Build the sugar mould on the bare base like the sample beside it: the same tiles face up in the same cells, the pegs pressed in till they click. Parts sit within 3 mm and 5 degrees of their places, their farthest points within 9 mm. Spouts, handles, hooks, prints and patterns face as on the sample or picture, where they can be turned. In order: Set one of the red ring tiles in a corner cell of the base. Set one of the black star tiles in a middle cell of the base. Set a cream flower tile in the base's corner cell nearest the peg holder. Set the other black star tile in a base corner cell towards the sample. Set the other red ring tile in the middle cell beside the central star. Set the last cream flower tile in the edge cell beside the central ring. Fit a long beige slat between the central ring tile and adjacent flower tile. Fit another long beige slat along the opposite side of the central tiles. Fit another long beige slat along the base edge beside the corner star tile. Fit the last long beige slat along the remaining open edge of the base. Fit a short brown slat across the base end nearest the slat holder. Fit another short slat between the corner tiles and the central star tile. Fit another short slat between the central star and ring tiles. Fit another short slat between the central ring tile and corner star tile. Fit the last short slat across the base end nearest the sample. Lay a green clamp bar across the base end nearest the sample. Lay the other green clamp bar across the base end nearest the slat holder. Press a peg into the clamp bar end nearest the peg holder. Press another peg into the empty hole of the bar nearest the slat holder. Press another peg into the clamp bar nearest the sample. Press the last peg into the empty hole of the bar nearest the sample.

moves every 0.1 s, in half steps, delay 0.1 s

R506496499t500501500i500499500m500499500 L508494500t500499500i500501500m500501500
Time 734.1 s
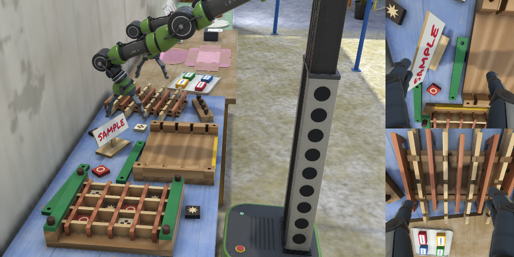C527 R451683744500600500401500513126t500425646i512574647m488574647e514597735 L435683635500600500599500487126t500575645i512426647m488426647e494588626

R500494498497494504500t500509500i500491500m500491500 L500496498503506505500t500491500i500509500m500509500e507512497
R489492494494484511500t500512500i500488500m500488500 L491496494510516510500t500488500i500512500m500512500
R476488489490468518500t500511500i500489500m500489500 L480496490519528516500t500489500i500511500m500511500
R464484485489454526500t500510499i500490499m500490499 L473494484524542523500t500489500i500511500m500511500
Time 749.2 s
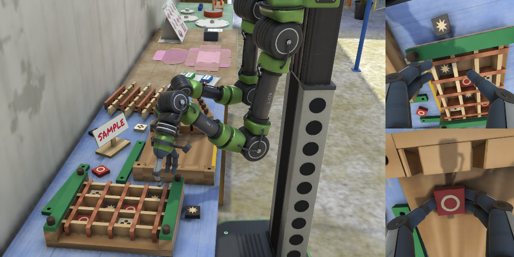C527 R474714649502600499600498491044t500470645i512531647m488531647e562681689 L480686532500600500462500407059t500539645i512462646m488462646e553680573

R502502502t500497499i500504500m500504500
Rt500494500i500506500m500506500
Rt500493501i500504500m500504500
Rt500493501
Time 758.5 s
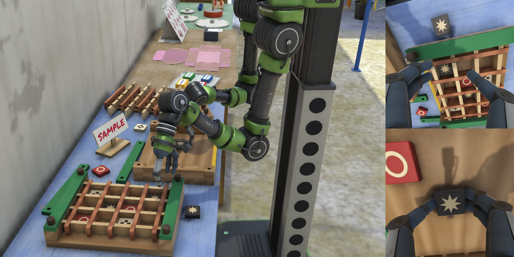C527 R489714631503600499600497491044t500470645i512531647m488531647e563681690 L480686532500600500462500407059t500539645i512462646m488462646e553680573

Rt500497500i500503500m500503500
Rt500497500i500504500m500504500
Rt500493501i500506500m500506500
Rt500492501i500504500m500504500
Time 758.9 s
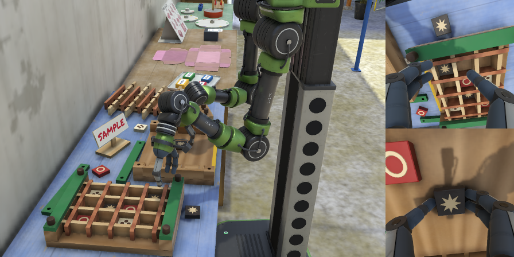C527 R489714631503600499600497491051t500467645i512535647m488535647e563681690 L480686532500600500462500407059t500539645i512462646m488462646e553680573

Rt500492501
R502496500t500494500
R502482502t500495500
R502458502t500498500
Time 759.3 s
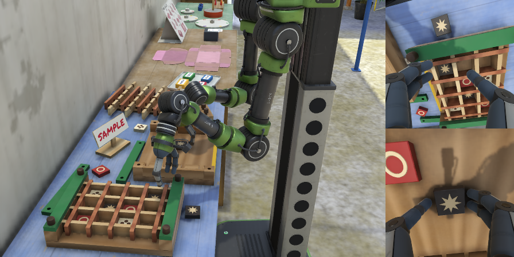C527 R489714631503600499600497491062t500459645i512538647m488538647e563681690 L480686532500600500462500407059t500539645i512462646m488462646e553680573

R502430502t500502500
R503414517500504502500t500503500
R505422556500510502500t500503500
R509442600502516502500
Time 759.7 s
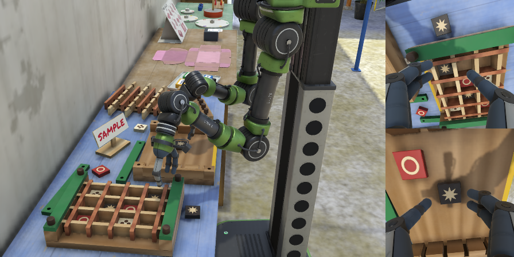C527 R489702633503600499599497490061t500459645i512538647m488538647e561681688 L480686532500600500462500407059t500539645i512462646m488462646e553680573

R513468631502520500500
R514486645502522500500
R513496649502522502500
R514504647504522503500
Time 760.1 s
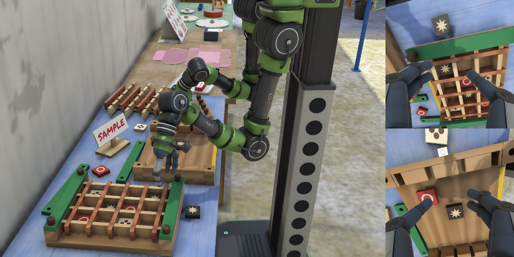C527 R491697655502600499598498478060t500460645i512538647m488538647e568680694 L480686532500600500462500408059t500539645i512462646m488462646e553680573

R513516639504522503500
R512536623504520503500 L502500500
R509566589502514502500
R508584555502508502500
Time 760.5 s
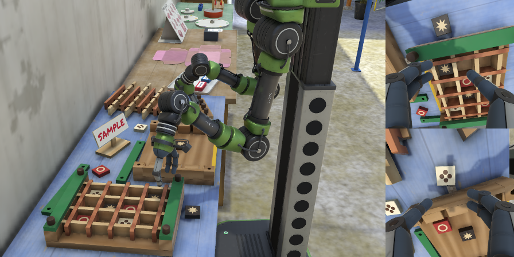C527 R493700679501600499594499466060t500460645i512538647m488538647e584678696 L480686532500600500462500407059t500539645i512462646m488462646e553680573

R505582527502504500500
R504562513
R501534506
hold
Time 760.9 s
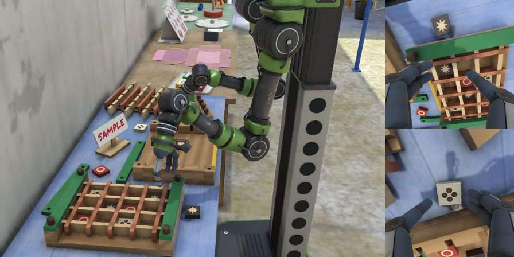C527 R493713684501600500593499464060t500460645i512538647m488538647e591676695 L480686532500600500462500407059t500539645i512462646m488462646e553680573

hold
hold
R504510501500502502500
R504520501500504502500
R504528501
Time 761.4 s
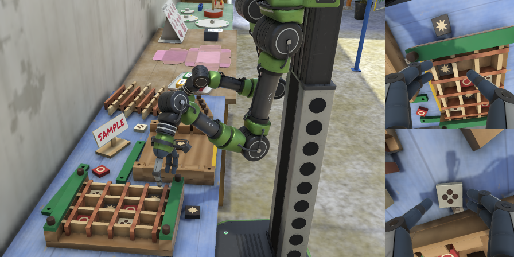C527 R493715684500600500593500463060t500460645i512538647m488538647e592676695 L480686532500600500462500408059t500539645i512462646m488462646e553680573

R502528502
R502518502500502500500
R502508500
hold
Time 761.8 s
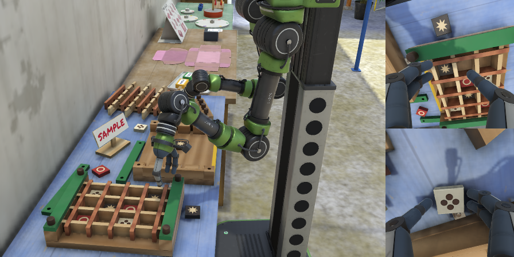C527 R493720684500600500592500462060t500460645i512538647m488538647e593675696 L480686532500600500462500407059t500539645i512462646m488462646e553680573

hold
R502500500
Rt500504500i500496500m500496500
Rt500505500i500495500m500495500
R502502500t500505500i500495500m500495500
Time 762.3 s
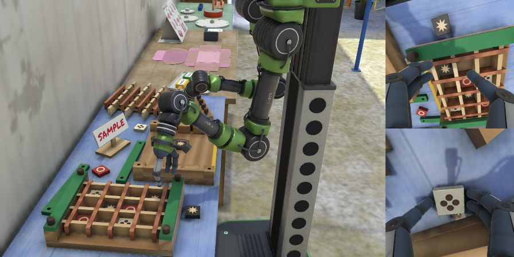C527 R493720684500600500592500461057t500462645i512536647m488536647e593675696 L480686532500600500462500407059t500539645i512462646m488462646e553680573

Rt500505500i500495500m500495500
Rt500505500i500495500m500495500
Rt500505500i500495500m500495500
Rt500501500i500499500m500499500
Rt500513497i500491498m500490498
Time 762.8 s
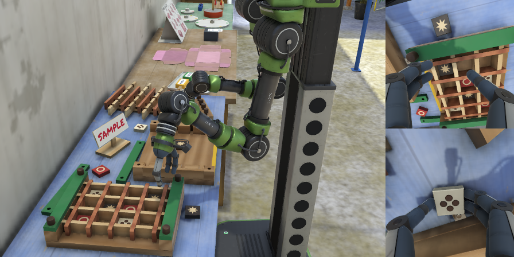C527 R493720684500600500592500461047t500467646i512531647m488531647e593675696 L480686532500600500462500407059t500539645i512462646m488462646e553680573

R500496500t500526491i500481494m500480494
R500482500t500534486i500473491m500473491
R500464500m500473491
R497438495500498500500t500532487i500472491m500472491
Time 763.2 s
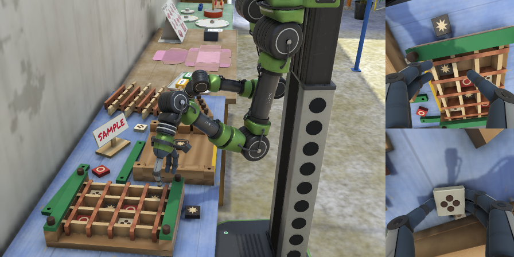C527 R493719684500600500592500461043t500470644i512530646m488530647e593675696 L480686532500600500462500407059t500539645i512462646m488462646e553680573

R493418486500496500500
R489400471500494500500
R489398455500490500500
R503424423498484498500
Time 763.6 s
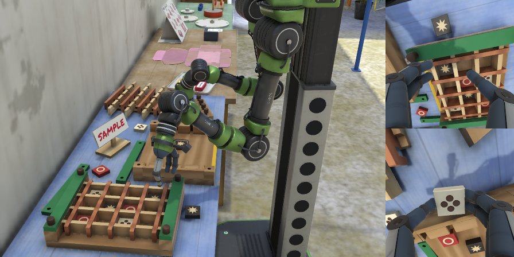C527 R491704681500600500593500464043t500471644i512530646m488530647e588677696 L480686532500600500462500407059t500539645i512462646m488462646e553680573

R521458392498478498500
R545484376498474498500
R561498376498474498500
R573512388498474498500
